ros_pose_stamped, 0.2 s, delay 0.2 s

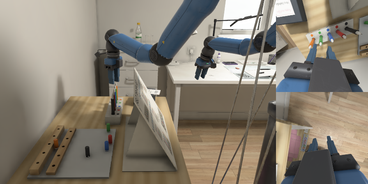R 657 81 937, 30 10 -95, 43 -90 5, 34. L 464 581 971, 0 0 -100, -87 49 0, 36. Base. Camera -696 461 1345, 94 0 -35, 0 -100 1
right_pose: {position: {x: 0.6568, y: 0.0806, z: 0.9373}, orientation: {x: -0.961, y: -0.223, z: -0.160, w: 0.012}}
right_gripper: {position: 0.0343}
left_pose: {position: {x: 0.4642, y: 0.5809, z: 0.9711}, orientation: {x: 0.506, y: -0.863, z: 0.001, w: 0.003}}
left_gripper: {position: 0.0356}
base: {forward: 0.0000, left: 0.0000, turn_left: 0.000}

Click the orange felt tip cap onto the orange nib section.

right_pose: {position: {x: 0.6567, y: 0.0809, z: 0.9374}, orientation: {x: -0.961, y: -0.223, z: -0.160, w: 0.012}}
left_pose: {position: {x: 0.4247, y: 0.6112, z: 0.9688}, orientation: {x: 0.680, y: -0.732, z: 0.010, w: 0.036}}
